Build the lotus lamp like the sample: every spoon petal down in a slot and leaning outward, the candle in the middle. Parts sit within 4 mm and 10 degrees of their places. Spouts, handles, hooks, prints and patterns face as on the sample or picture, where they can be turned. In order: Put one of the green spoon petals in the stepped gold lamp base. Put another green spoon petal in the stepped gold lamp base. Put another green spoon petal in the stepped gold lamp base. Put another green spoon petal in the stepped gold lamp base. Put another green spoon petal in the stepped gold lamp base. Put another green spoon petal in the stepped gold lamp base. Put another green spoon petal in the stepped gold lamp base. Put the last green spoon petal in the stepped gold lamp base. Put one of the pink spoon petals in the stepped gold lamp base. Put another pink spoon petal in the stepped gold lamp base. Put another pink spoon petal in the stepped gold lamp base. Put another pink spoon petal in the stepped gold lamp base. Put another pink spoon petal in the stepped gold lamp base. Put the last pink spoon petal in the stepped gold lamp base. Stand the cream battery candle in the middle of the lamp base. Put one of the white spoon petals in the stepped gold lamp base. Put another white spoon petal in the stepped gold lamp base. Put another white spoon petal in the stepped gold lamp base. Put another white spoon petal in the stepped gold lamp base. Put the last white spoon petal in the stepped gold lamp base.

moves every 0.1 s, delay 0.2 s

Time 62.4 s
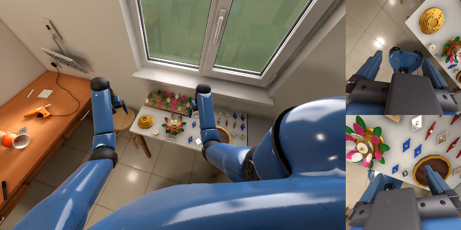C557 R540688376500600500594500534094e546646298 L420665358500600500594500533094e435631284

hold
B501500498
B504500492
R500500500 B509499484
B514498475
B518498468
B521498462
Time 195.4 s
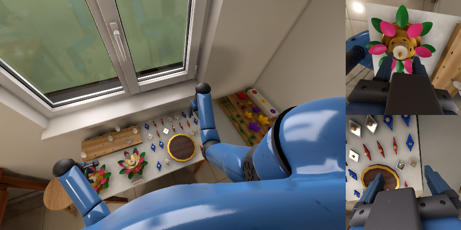C557 R540689376500600500594500534094e546646298 L387705284497600499476500597046e444654228

L511497556500532511500
L511499557502532511500
L511499558504533510497
L511499558505533510500
L512499558507533510497
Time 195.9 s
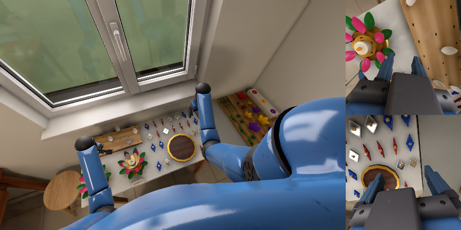C557 R540689376500600500594500534094e546646298 L392702314478597508536501593040e440653238

L513499558508533509500
L513499559509532507500
L513500558510532506500
L512508551509529505500
L511516542508523504500
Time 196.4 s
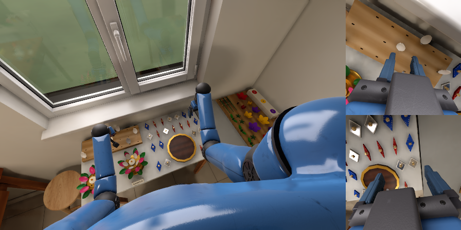C557 R540689376500600500594500534094e545646298 L399702347476590536584500555037e438650249

L506519524505513502500
L501519507
L499512499
L499504498501500499500
hold
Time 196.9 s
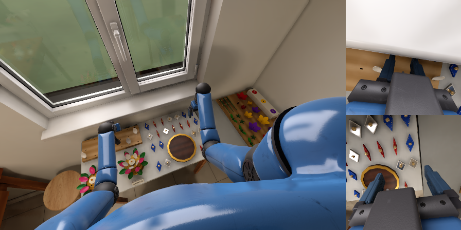C557 R540689376500600500594500534094e546646298 L403711359482586547594500535037e437648255

hold
L499506501
L499513502499500500500
L498516505
L497515509500500500497
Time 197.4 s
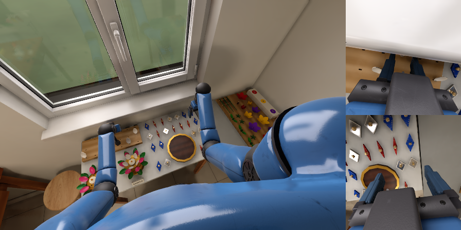C557 R540689376500600500594500534094e546646298 L402714359483587547594500535037e436648256

L496514510
L497511508
L499506504
L500501501500500500497
L500500499
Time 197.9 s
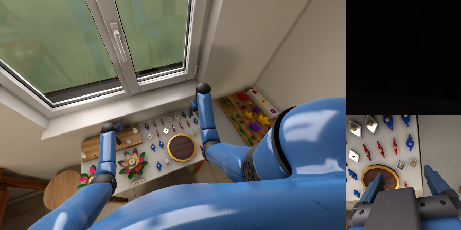C557 R540689376500600500594500534094e546646298 L401720363483587547594500535034e434645263

L500499499500500500497
hold
L500500500500500500497
hold
L500500500500500500497
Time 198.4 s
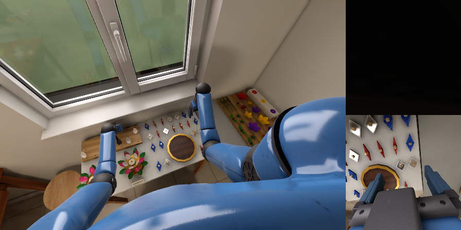C557 R540689376500600500594500534094e546646298 L401720363483587547594500535028e434645263

hold
hold
L500497499503500501497
L501494498507500502500
L501490496510500504500
L502485494512500505500
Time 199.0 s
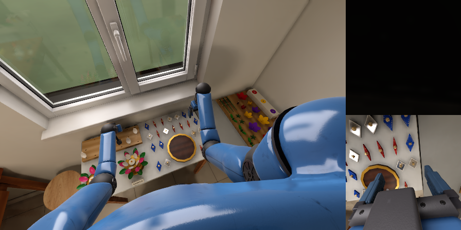C557 R540689376500600500594500534094e546646298 L401720363482585550594500535025e435646260

L505476488508500503500
L505469480503498501500
L497474470500491500500
L488485460499483500500
L481492449498476499500
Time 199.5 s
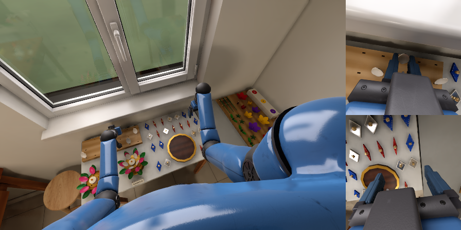C557 R540689376500600500594500534094e546646298 L402708356476577560593500538024e441652243

L477495440498471498500
L476496436498469498500
L476496434498468498500
L476497435498468498500
L477497435498468498500
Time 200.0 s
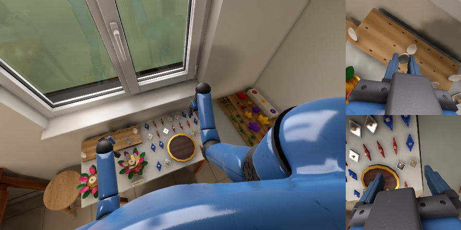C557 R540689376500600500594500534094e546646298 L392703325453579539564499577024e447654225

L477497434498468498500
L478497434498468498500
L480498438499470498500
L483501447499474498500
L490507467499484499500
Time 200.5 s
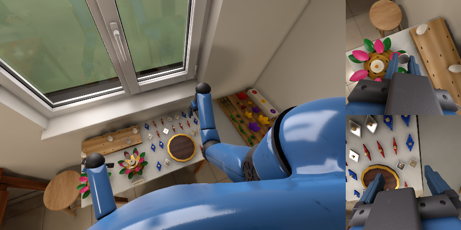C557 R540689376500600500594500534094e546646298 L381701292443582509515499599024e451653216

L496511487499493500500
L499508496
hold
L500501500
hold
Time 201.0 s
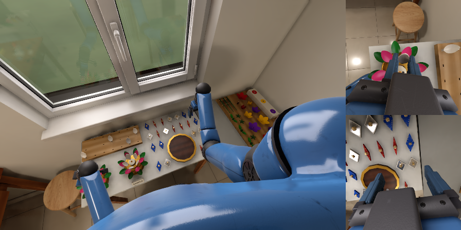C557 R540689376500600500594500534094e546646298 L376704277444583494489500599024e454653214

hold
L500504500
L500510500500500499500
L500513500
L500512500
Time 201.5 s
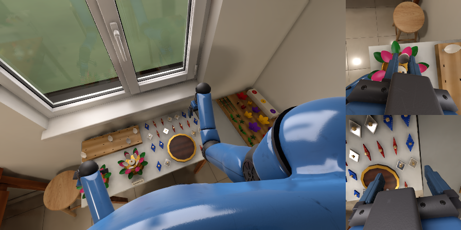C557 R540689376500600500594500534094e546646298 L376706277445583494489500599024e453653215

L500510500
L500509500
L500508500
L501507500
L501504500501500499500
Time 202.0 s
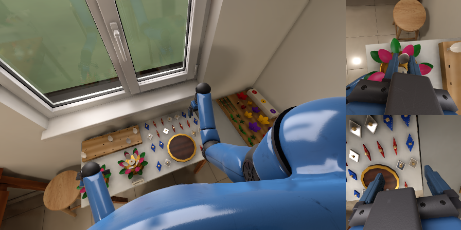C557 R540689376500600500594500534094e546646298 L376712277445583494489500599024e453653215

L500501500
L500500500500500500500
hold
L500500499500500500513
hold
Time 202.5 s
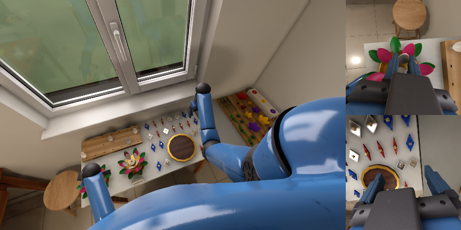C557 R540689376500600500594500534094e546646298 L376714277446584494489500599024e453653216

hold
L500500500
hold
hold
L500498500
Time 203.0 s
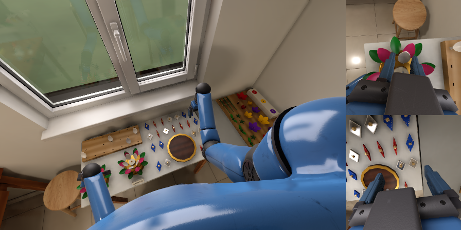C557 R540689376500600500594500534094e546646298 L376714277446584494489500599037e453653215

L500490501500501500500
L503481504500503499500
L512474517500509496500
L522473532500517492500
L531483544499525489500
L537495552497529487500
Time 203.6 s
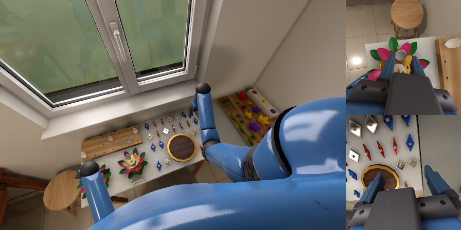C557 R540689376500600500594500534094e546646298 L380705283449586500500500600037e452653216

L539501554496531487500
L540502554495531487500
L541501553493531488500
L541501552492531488500
L540501551491531489500
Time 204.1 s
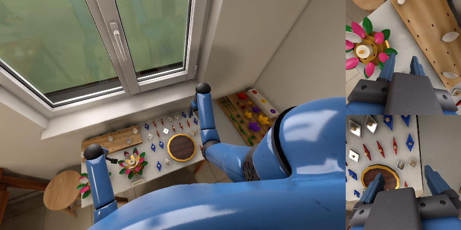C557 R540689376500600500594500534094e546646298 L400702311475596514553501585037e444654231

L539501550490531491500
L536505546490529492500
L531510540490525494500
L518516523494515497500
L506519507
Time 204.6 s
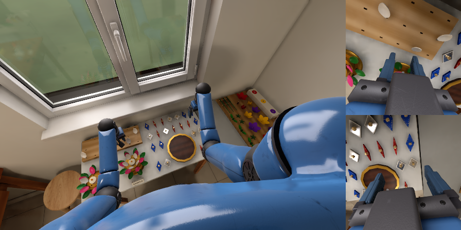C557 R540689376500600500594500534094e546646298 L421704337498600503590500543037e439647260

L501512499501501499500
L500503499
hold
hold
hold
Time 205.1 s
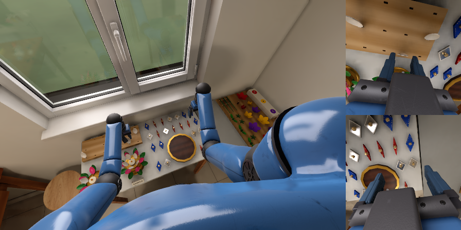C557 R540689376500600500594500534094e546646298 L424711342500600500594500534037e439645263

hold
L500509500
L500519499501500501497
L500521499
L500518500
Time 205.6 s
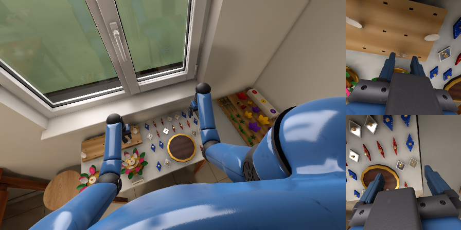C557 R540689376500600500594500534094e546646298 L424714342500600500594500535037e439645263

L500510501500500500497
L500504500
L500500499501500500497
hold
L500500499500500500497
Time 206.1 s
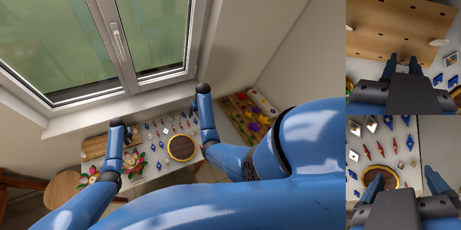C557 R540689376500600500594500534094e546646298 L424720342499600501594500535029e439645264

L500500500
L500500500500500500497
hold
hold
L500500500500500500497
